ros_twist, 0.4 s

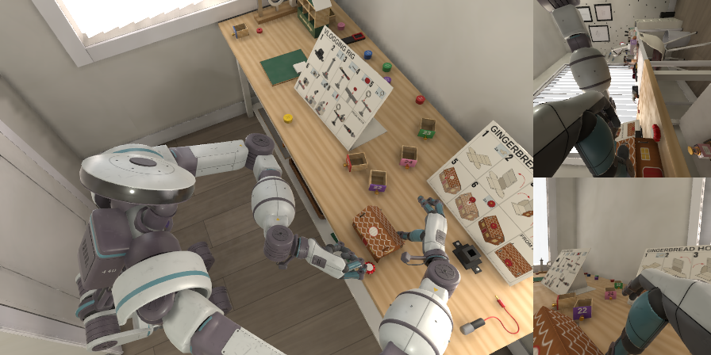R 878 -253 844, 8 68 -73, 82 37 43, 114, tips 21 -9 153, 30 125 155, 6 125 154. L 647 -285 856, 89 0 -46, -17 93 -32, 24, tips 24 -27 133, 25 -88 135, 9 -54 93. Base. Camera 330 -528 1915, 15 50 -85, 90 -42 -9

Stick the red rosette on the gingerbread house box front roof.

right_twist: {linear: {x: 0.000, y: 0.000, z: 0.000}, angular: {x: 0.00, y: 0.00, z: 0.00}}
right_gripper: {position: 0.115}
right_thumb: {thumb_x: 0.000, thumb_y: 0.000, thumb_z: 0.000}
right_index: {index_x: 0.000, index_y: 0.000, index_z: 0.000}
right_middle: {middle_x: 0.000, middle_y: 0.000, middle_z: 0.000}
left_twist: {linear: {x: -0.037, y: -0.048, z: -0.066}, angular: {x: 0.54, y: -0.18, z: -0.37}}
left_gripper: {position: 0.024}
left_thumb: {thumb_x: 0.000, thumb_y: 0.000, thumb_z: 0.000}
left_index: {index_x: 0.000, index_y: 0.000, index_z: 0.000}
left_middle: {middle_x: 0.000, middle_y: 0.000, middle_z: 0.000}
cmd_vel: {linear: {x: 0.000, y: 0.000}, angular: {z: 0.000}}
